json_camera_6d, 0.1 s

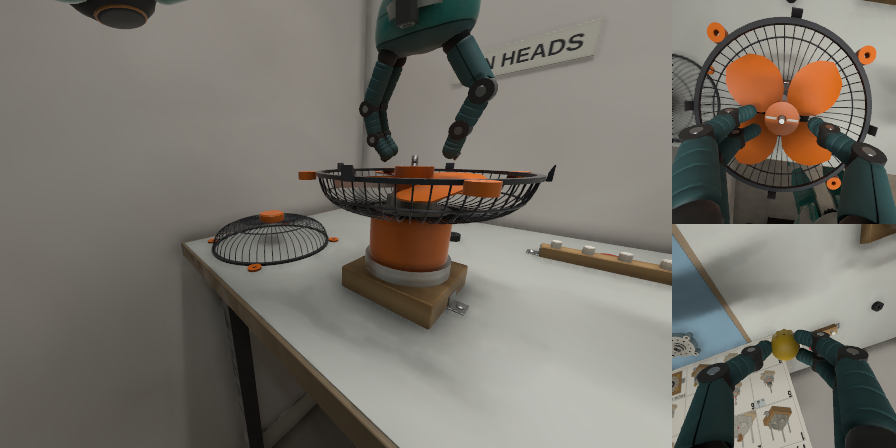R 366 -80 118, 10 86 50, -51 -38 77, 23, tips 0 -21 145, 12 19 146, -12 20 146. L 93 -89 253, 13 89 44, 77 19 -60, 54, tips 0 35 145, 12 -38 147, -12 -34 147. Base. Head 15 16. Camera 165, 0 -96 -27
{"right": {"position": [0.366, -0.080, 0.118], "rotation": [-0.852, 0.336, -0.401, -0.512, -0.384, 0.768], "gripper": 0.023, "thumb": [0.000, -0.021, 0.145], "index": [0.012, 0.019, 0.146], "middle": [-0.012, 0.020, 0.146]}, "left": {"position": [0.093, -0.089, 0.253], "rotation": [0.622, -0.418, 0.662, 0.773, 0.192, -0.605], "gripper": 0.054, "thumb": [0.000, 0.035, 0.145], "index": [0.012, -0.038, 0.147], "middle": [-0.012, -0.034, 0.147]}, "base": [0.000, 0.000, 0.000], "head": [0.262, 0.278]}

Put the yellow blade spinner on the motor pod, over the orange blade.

{"right": {"position": [0.334, -0.085, 0.132], "rotation": [-0.633, 0.436, -0.639, -0.768, -0.258, 0.586], "gripper": 0.008, "thumb": [0.000, -0.005, 0.140], "index": [0.012, 0.009, 0.143], "middle": [-0.012, 0.005, 0.141]}, "left": {"position": [0.068, -0.111, 0.255], "rotation": [0.617, -0.420, 0.665, 0.778, 0.202, -0.595], "gripper": 0.054, "thumb": [0.000, 0.036, 0.145], "index": [0.012, -0.036, 0.147], "middle": [-0.012, -0.036, 0.147]}, "base": [0.000, 0.000, 0.000], "head": [0.262, 0.278]}
